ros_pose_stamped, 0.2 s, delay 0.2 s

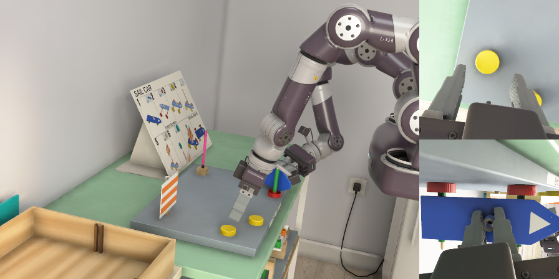R 408 -110 72, 61 70 -38, -79 58 -21, 15. L 428 223 89, 31 2 -95, 9 -100 0, 58. Base. Camera 153 1425 642, 28 -91 -30, -95 -31 9
right_pose: {position: {x: 0.4076, y: -0.1101, z: 0.0716}, orientation: {x: -0.426, y: 0.712, z: 0.172, w: 0.530}}
right_gripper: {position: 0.0147}
left_pose: {position: {x: 0.4278, y: 0.2229, z: 0.0894}, orientation: {x: -0.987, y: -0.044, z: -0.156, w: 0.005}}
left_gripper: {position: 0.0583}
base: {forward: 0.0000, left: 0.0000, turn_left: 0.000}

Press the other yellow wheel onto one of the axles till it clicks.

right_pose: {position: {x: 0.4077, y: -0.1100, z: 0.0716}, orientation: {x: -0.426, y: 0.712, z: 0.172, w: 0.530}}
right_gripper: {position: 0.0000}
left_pose: {position: {x: 0.4281, y: 0.2223, z: 0.0864}, orientation: {x: -0.986, y: -0.050, z: -0.159, w: 0.006}}
